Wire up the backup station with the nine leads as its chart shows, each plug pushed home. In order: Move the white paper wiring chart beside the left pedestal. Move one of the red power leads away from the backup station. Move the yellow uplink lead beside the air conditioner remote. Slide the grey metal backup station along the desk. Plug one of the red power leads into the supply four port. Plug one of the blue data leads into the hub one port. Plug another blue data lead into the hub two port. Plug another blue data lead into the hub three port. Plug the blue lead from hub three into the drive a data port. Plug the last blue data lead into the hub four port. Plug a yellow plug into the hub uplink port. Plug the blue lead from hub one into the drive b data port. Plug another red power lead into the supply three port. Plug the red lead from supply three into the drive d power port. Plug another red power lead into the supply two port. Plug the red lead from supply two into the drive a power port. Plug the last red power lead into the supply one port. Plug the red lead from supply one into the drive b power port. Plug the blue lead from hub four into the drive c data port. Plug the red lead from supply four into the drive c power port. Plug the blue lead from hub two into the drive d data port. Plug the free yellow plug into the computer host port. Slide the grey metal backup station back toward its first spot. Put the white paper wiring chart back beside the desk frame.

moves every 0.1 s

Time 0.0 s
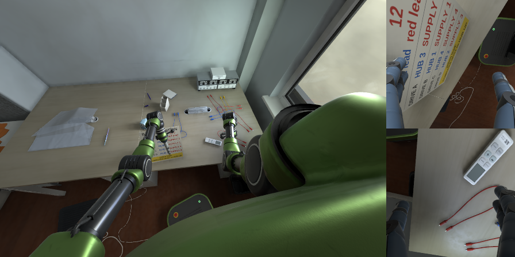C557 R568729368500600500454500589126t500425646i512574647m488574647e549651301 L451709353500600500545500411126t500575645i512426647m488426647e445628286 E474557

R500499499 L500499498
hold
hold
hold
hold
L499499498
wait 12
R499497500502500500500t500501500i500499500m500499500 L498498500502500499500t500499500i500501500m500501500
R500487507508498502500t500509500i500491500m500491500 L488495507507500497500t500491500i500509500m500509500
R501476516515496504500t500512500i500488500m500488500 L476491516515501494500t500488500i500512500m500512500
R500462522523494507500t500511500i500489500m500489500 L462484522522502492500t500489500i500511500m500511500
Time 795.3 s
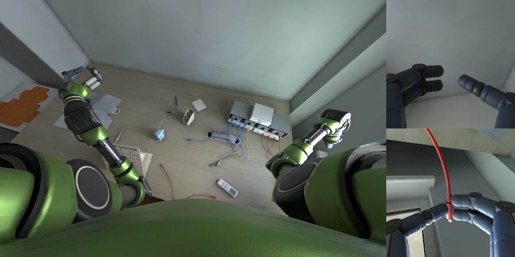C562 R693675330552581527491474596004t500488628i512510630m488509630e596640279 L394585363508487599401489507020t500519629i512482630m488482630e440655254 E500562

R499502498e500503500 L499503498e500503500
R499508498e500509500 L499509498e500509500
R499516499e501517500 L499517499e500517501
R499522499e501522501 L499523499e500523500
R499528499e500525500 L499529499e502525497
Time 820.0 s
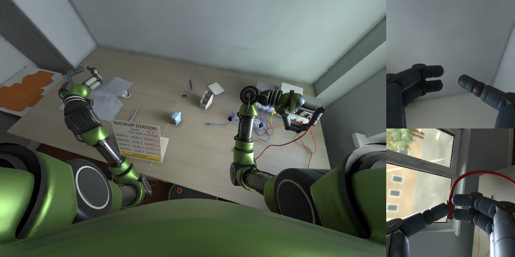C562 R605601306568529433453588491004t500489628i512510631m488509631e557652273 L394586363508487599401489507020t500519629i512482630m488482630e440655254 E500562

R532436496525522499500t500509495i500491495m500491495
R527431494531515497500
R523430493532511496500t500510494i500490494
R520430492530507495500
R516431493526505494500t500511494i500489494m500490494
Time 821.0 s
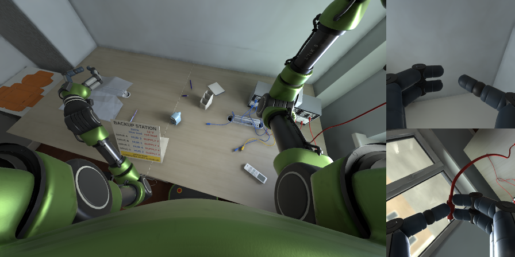C562 R620543303557568453468570564002t500491627i512510631m488510631e579603328 L394585363508487599401489507020t500519629i512482630m488482630e440655254 E500562

R499463497504501495500
R500477498502500497500
R500490498
hold
hold
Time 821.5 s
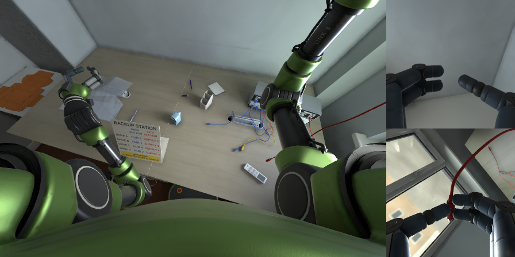C562 R620534303560567456472569567002t500491627i512510631m488510631e580594332 L394585363508487599401489507020t500519629i512482630m488482630e440655254 E500562

hold
R500499499
hold
hold
hold
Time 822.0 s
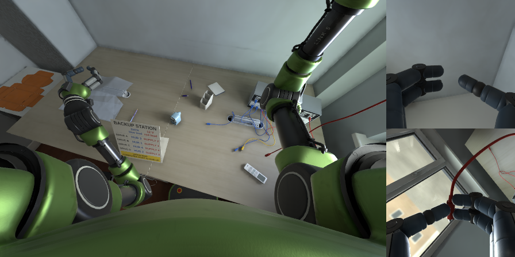C562 R620534303560567456472569566002t500491627i512510631m488510631e580594332 L394585363508487599401489507020t500519629i512482630m488482630e440655254 E500562

hold
R499500498
R498500497
hold
hold
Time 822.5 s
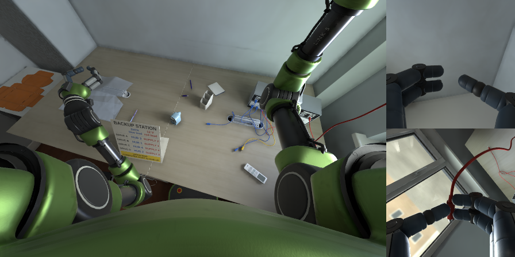C562 R620534303560567456472569567002t500491627i512510631m488510631e580594332 L394585363508487599401489507020t500519629i512482630m488482630e440655254 E500562

hold
hold
hold
hold
hold
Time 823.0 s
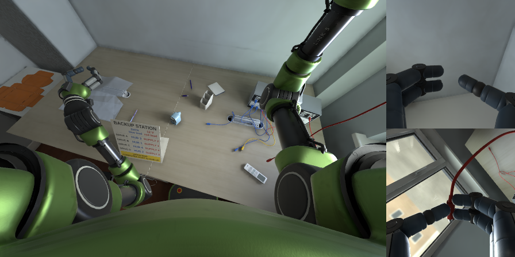C562 R620534303560567456472569566002t500491627i512510631m488510631e580594332 L394585363508487599401489507020t500519629i512482630m488482630e440655254 E500562

B501496500
B504486500
B507471499
B510458499
B512450499
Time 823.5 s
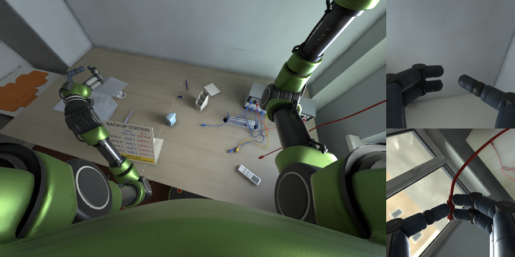C562 R621533303560567456472569567002t500491627i512510631m488510631e580594331 L396586363509487599401489507020t500519629i512482630m488482630e440655254 E500562

B513448498
B512452498
B510461499
B507473500
B503488500
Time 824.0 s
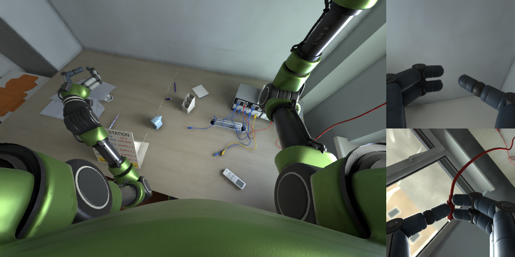C562 R619534302559567456471569566002t500491627i512510631m488510631e576594331 L393585362508487599401488507020t500519629i512482630m488482630e437655253 E500562

hold
hold
hold
hold
hold
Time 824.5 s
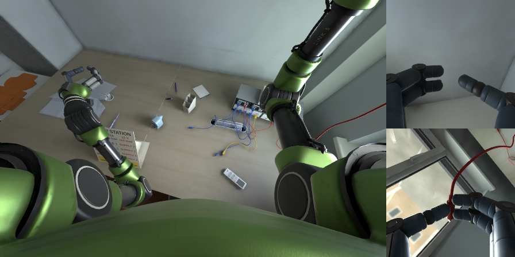C562 R620534303560567456472569567002t500491627i512510631m488510631e580594332 L395586363508487599401489507020t500519629i512482630m488482630e441655254 E500562

hold
hold
hold
hold
hold
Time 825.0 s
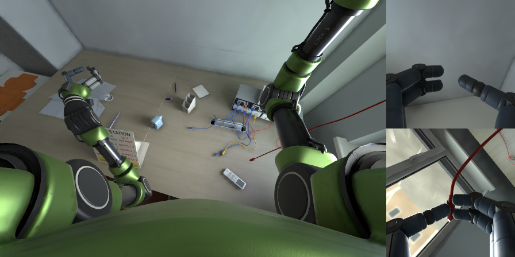C562 R620534303560567456472569567002t500491627i512510631m488510631e580594332 L394585363508487599401489507020t500519629i512482630m488482630e441655254 E500562

hold
hold
hold
hold
hold
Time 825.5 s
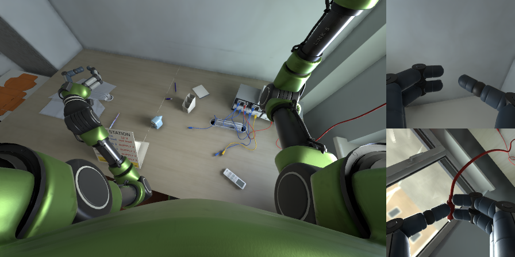C562 R620534303560567456472569566002t500491627i512510631m488510631e580594332 L394585363508487599401489507020t500519629i512482630m488482630e440655254 E500562

R499503498e499504500 L499503498e500504501
R500510498e499511500 L500510498e500511501
R500520499e499520500 L500520499e500519500
R500527499e499528499 L500527499e501524498
R500529499e499530498 L500530499e502526498
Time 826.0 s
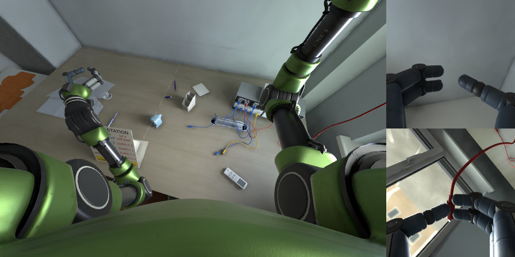C562 R620535303560567456472569567002t500491627i512510631m488510631e580595332 L394586363508487599401489507020t500519629i512482630m488482630e441655254 E500562

R500529498e499530499 L500529499e502526498
R500527498e499527499 L500526499e500525500
R500524498e499525500 L500523499e499525501
R500523499e499524500 L499523498e499524501
R499520499e500521501 L499521498e498524503
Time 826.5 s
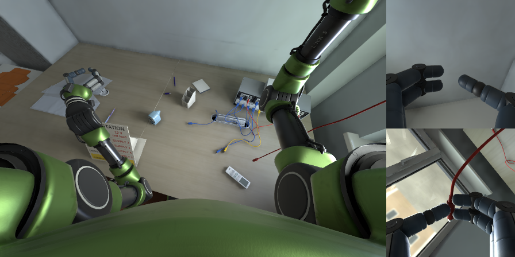C562 R620535303560567456472569566002t500491627i512510631m488510631e580595331 L394587363508487599401489507020t500519629i512482630m488482630e441654253 E500562

R499515499e500516503 L500515499e496521506
L500506499
R500501498
hold
hold
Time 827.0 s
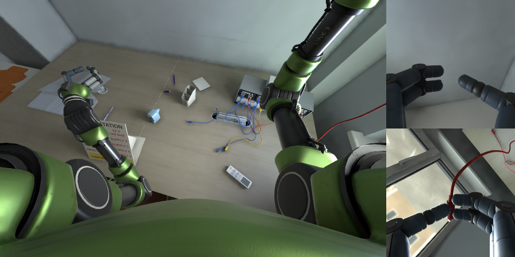C562 R620533303560567456472569566002t500491627i512510631m488510631e580594332 L394585363508487599401489507020t500519629i512482630m488482630e440655254 E500562

hold
hold
hold
hold
hold
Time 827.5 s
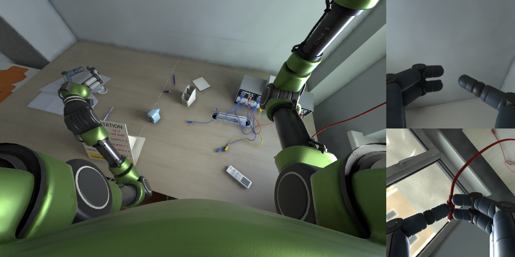C562 R620534303560567456472569566002t500491627i512510631m488510631e580594332 L394585363508487599401489507020t500519629i512482630m488482630e440655254 E500562

hold
hold
hold
hold
hold
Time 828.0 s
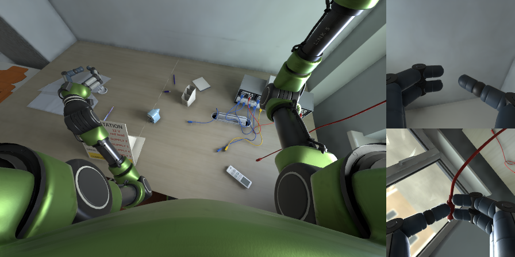C562 R620534303560567456472569566002t500491627i512510631m488510631e580594332 L394585363508487599401489507020t500519629i512482630m488482630e440655254 E500562

hold
hold
hold
hold
hold
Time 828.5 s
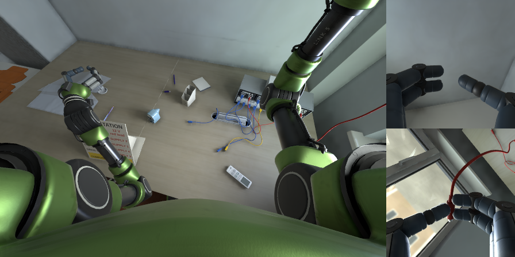C562 R620534303560567456472569566002t500491627i512510631m488510631e580594332 L394585363508487599401489507020t500519629i512482630m488482630e440655254 E500562

hold
hold
hold
hold
hold
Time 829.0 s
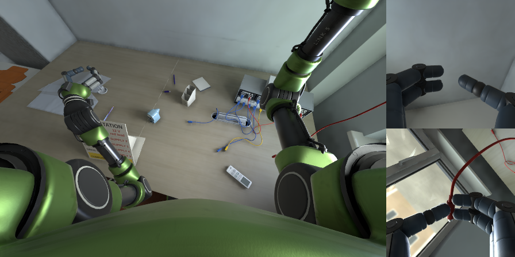C562 R620534303560567456472569566002t500491627i512510631m488510631e580594332 L394585363508487599401489507020t500519629i512482630m488482630e440655254 E500562

hold
hold
hold
hold
hold
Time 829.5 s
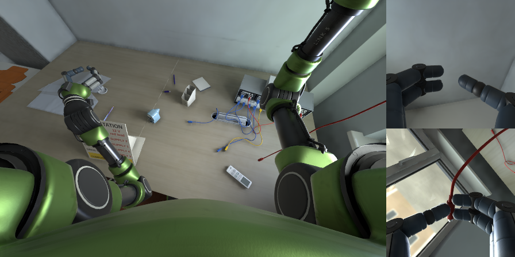C562 R620534303560567456472569566002t500491627i512510631m488510631e580594332 L394585363508487599401489507020t500519629i512482630m488482630e440655254 E500562

hold
hold
hold
hold
hold
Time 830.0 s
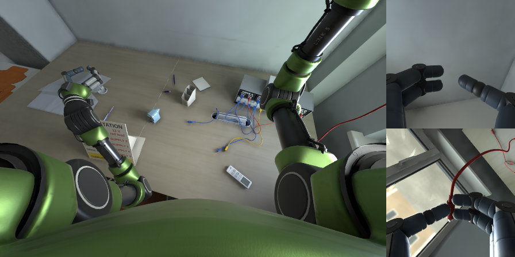C562 R620534303560567456472569566002t500491627i512510631m488510631e580594332 L394585363508487599401489507020t500519629i512482630m488482630e440655254 E500562

hold
hold
hold
hold
hold
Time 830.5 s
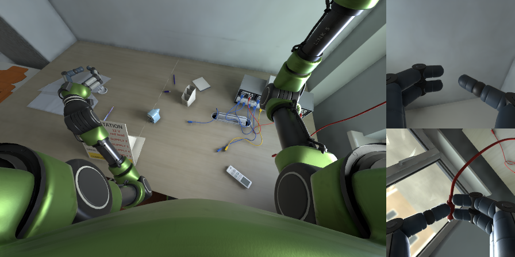C562 R620534303560567456472569566002t500491627i512510631m488510631e580594332 L394585363508487599401489507020t500519629i512482630m488482630e440655254 E500562

hold
hold
hold
hold
hold
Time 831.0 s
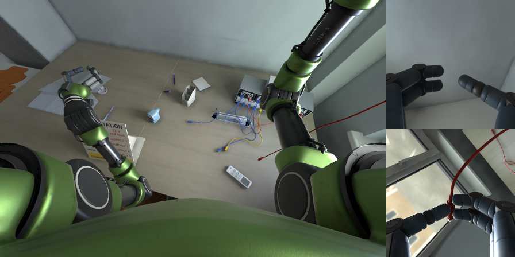C562 R620534303560567456472569566002t500491627i512510631m488510631e580594332 L394585363508487599401489507020t500519629i512482630m488482630e440655254 E500562

hold
hold
hold
hold
hold
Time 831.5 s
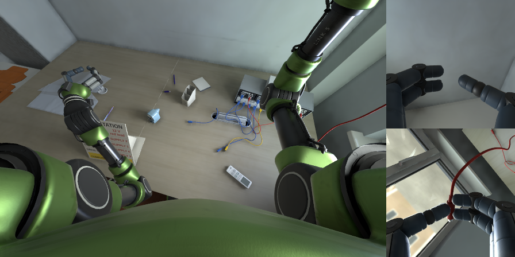C562 R620534303560567456472569566002t500491627i512510631m488510631e580594332 L394585363508487599401489507020t500519629i512482630m488482630e440655254 E500562

hold
hold
hold
hold
hold
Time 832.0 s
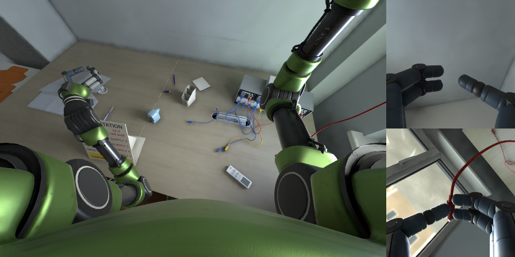C562 R620534303560567456472569566002t500491627i512510631m488510631e580594332 L394585363508487599401489507020t500519629i512482630m488482630e440655254 E500562

hold
hold
hold
hold
hold
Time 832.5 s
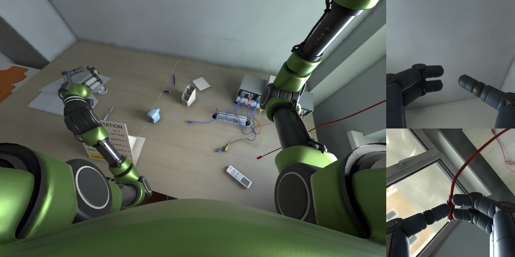C562 R620534303560567456472569566002t500491627i512510631m488510631e580594332 L394585363508487599401489507020t500519629i512482630m488482630e440655254 E500562

hold
R500513500501500500500
R500527501
R501542502502499499500
R501550502
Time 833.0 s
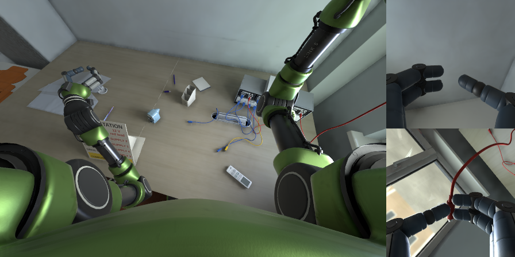C562 R620544304561567457472568567002t500491627i512510631m488510631e579601329 L394585363508487599401489507020t500519629i512482630m488482630e440655254 E500562

R501557503499500501500
R501560505495500502500
R502562510488500504500
R504562516481500506500
R506562524473500508500
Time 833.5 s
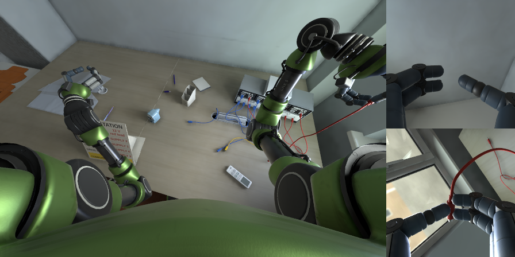C562 R621572308558561446469578555002t500491627i512510631m488510631e574626313 L394585363508487599401489507020t500519629i512482630m488482630e440655254 E500562

R508562531469498509500
R510562536471494510500
R511562538478489510500
R511561538492482510500
R511559539505477511500
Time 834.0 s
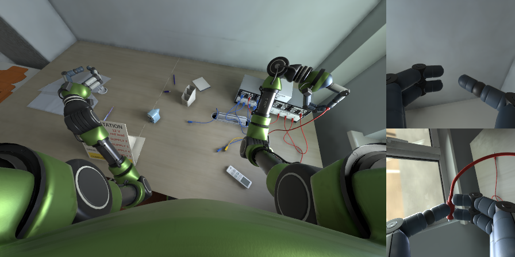C562 R626600325560549436452585520002t500491627i512510631m488510631e569639298 L394585363508487599401489507020t500519629i512482630m488482630e440655254 E500562

R511558541515474512500
R511557543521475514500
R511557544523478517500
R512557545524481519500
R512557546523486521500
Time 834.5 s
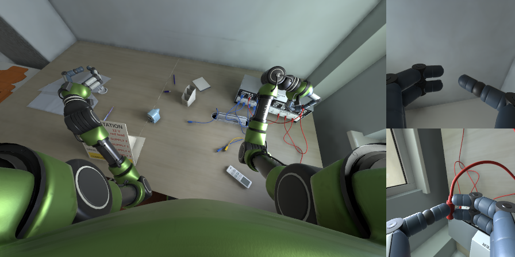C562 R631627346559577476426564522002t500491627i512510631m488510631e567643293 L394585363508487599401489507020t500519629i512482630m488482630e440655254 E500562

R513556547522490523500
R514555548521494525500
R515555547519498527500
R515554546516501528500
R514553544513504528500
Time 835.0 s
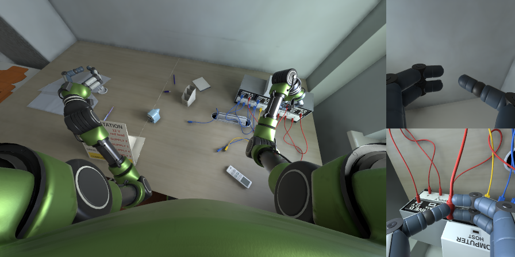C562 R636652366529596500408527529002t500491627i512510631m488510631e576639297 L394585363508487599401489507020t500519629i512482630m488482630e440655254 E500562

R511551536510505523500
R508550526506505518500
R505550514504503511500
R503550507
R501550502
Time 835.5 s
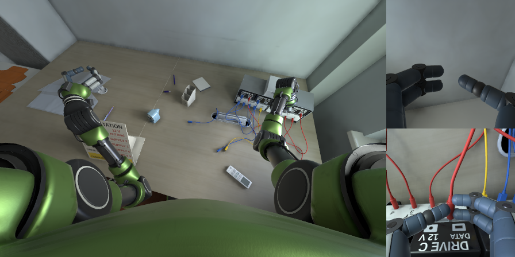C562 R638679377503600507407501536002t500491627i512510631m488510631e583633302 L394585363508487599401489507020t500519629i512482630m488482630e440655254 E500562

R500548500
R500542499
R500535499
R500521499
R499509499
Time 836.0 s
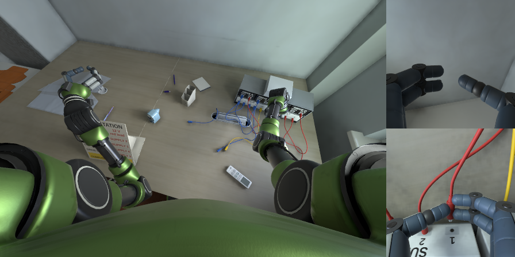C562 R638695377503600508407500536002t500491627i512510631m488510631e583633301 L394585363508487599401489507020t500519629i512482630m488482630e440655254 E500562

hold
hold
hold
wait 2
R500498500
hold
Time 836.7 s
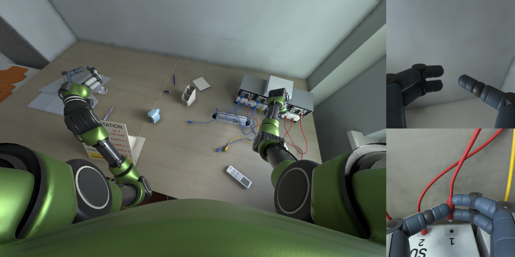C562 R638696377504600508407501536002t500491627i512510631m488510631e582633301 L394585363508487599401489507020t500519629i512482630m488482630e440655254 E500562

R500498500
hold
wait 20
R502500503498496501500
R505501506497492501500
R506501509497493501500
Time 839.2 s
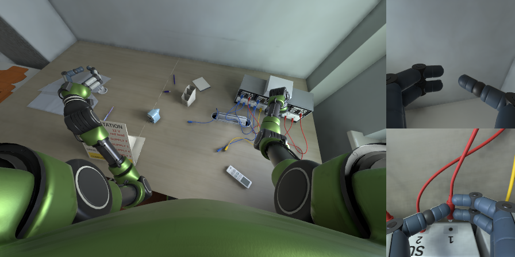C562 R639696379502600506405501531002t500491627i512510631m488510631e584632303 L394585363508487599401489507020t500519629i512482630m488482630e440655254 E500562

R505500509
R504498509500499500500
R503498508
R502499506
R502499505
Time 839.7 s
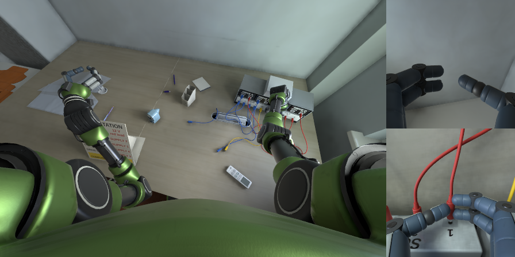C562 R641696383502600505404500529002t500491627i512510631m488510631e586626308 L394585363508487599401489507020t500519629i512482630m488482630e440655254 E500562

R502498504501500500500
R502498504
R502498504502500499500
R503498505
R503498506503500499500
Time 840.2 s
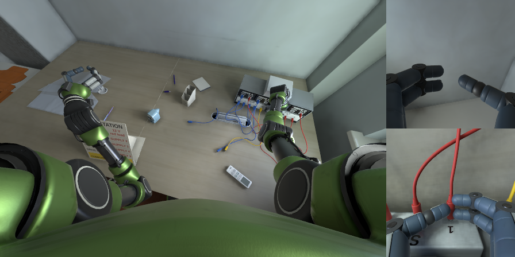C562 R642696385502600506404501529002t500491627i512510631m488510631e587625310 L394585363508487599401489507020t500519629i512482630m488482630e440655254 E500562

R504498507504500498500
R504498508504500498500
R504498509504500498500
R504498508
R504498508
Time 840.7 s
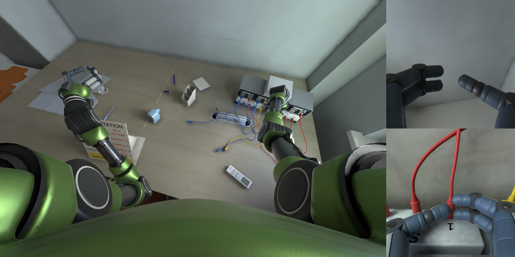C562 R643696387504599510404501529002t500491627i512510631m488510631e587625310 L394585363508487599401489507020t500519629i512482630m488482630e440655255 E500562

hold
hold
R504498508
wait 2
R503497505
R501498502
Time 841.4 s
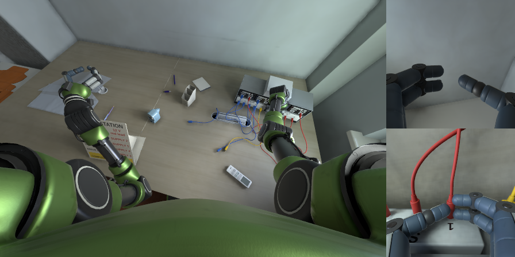C562 R643696387504599511404501529002t500491626i512511631m488510631e587625310 L394585363508487599401489507020t500519629i512482630m488482630e441655255 E500562

R500498498
R498498495
hold
R498498496
hold
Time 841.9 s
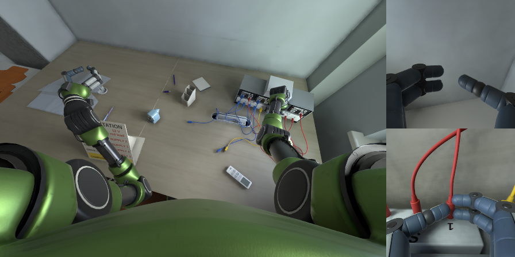C562 R642696385505599511404501529002t500491627i512510631m488510631e585628306 L394585363508487599401489507020t500519629i512482630m488482630e440655254 E500562

hold
hold
R499498498
hold
R499498498
hold
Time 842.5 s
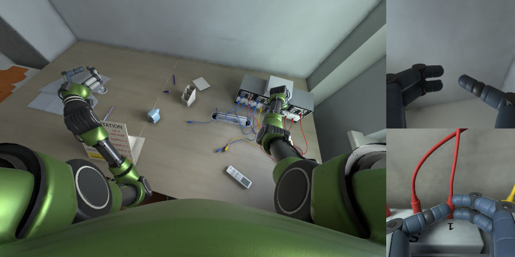C562 R642696385504599511404501529002t500491627i512510631m488510631e585627307 L394585363508487599401489507020t500519629i512482630m488482630e440655254 E500562

Ri500488493
Rt500508495i500491494m500491494
Rt500499499i500500497m500500497
Rt500491502i500507499m500507499
Rt500490503i500508500m500509500
Rt500490503i500508501
Rt500495502i500504501
